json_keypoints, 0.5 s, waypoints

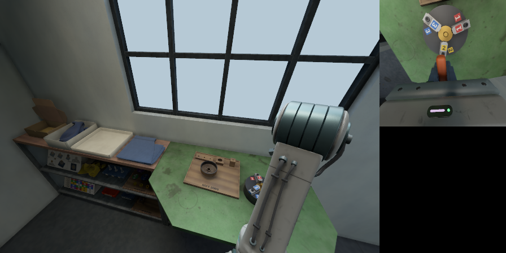R 358 -361 172, 1 0 -100, 85 -52 1, 15. Base. Camera 12 137 735, 84 -13 -53, -15 -99 0
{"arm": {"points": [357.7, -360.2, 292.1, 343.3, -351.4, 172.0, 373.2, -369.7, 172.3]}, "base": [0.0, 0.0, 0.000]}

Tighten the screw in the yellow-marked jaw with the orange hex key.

{"arm": {"points": [357.4, -361.0, 291.9, 350.3, -367.1, 171.9, 366.4, -355.1, 172.0]}, "base": [-0.1, 0.0, 0.000]}
